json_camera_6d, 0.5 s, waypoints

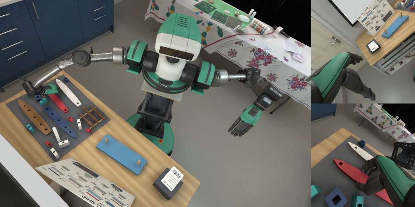R -689 -56 1280, -24 50 83, 62 -58 53, 30, tips 16 24 124, 21 69 125, 4 68 125, -13 67 121, -28 65 109. L 413 105 981, -17 56 81, 69 -52 50, 96, tips 15 12 123, 21 -106 124, 4 -106 125, -13 -107 122, -28 -104 102. Base. Camera 1146, 17 -56 -81
{"right": {"position": [-0.689, -0.056, 1.280], "rotation": [-0.746, -0.644, 0.170, 0.621, -0.580, 0.526], "gripper": 0.030, "thumb": [0.016, 0.024, 0.124], "index": [0.021, 0.069, 0.125], "middle": [0.004, 0.068, 0.125], "ring": [-0.013, 0.067, 0.121], "little": [-0.028, 0.065, 0.109]}, "left": {"position": [0.413, 0.105, 0.981], "rotation": [-0.706, -0.643, 0.296, 0.688, -0.524, 0.503], "gripper": 0.096, "thumb": [0.015, 0.012, 0.123], "index": [0.021, -0.106, 0.124], "middle": [0.004, -0.106, 0.125], "ring": [-0.013, -0.107, 0.122], "little": [-0.028, -0.104, 0.102]}, "base": [0.000, 0.000, 0.000]}

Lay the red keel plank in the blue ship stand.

{"right": {"position": [-0.684, -0.071, 1.261], "rotation": [-0.746, -0.644, 0.170, 0.621, -0.579, 0.528], "gripper": 0.015, "thumb": [0.019, 0.061, 0.109], "index": [0.021, 0.045, 0.118], "middle": [0.005, 0.057, 0.121], "ring": [-0.012, 0.063, 0.120], "little": [-0.028, 0.065, 0.109]}, "left": {"position": [0.413, 0.105, 0.981], "rotation": [-0.705, -0.648, 0.287, 0.686, -0.522, 0.506], "gripper": 0.096, "thumb": [0.015, 0.012, 0.123], "index": [0.021, -0.106, 0.124], "middle": [0.004, -0.106, 0.125], "ring": [-0.013, -0.107, 0.122], "little": [-0.028, -0.104, 0.102]}, "base": [0.001, 0.000, 0.000]}
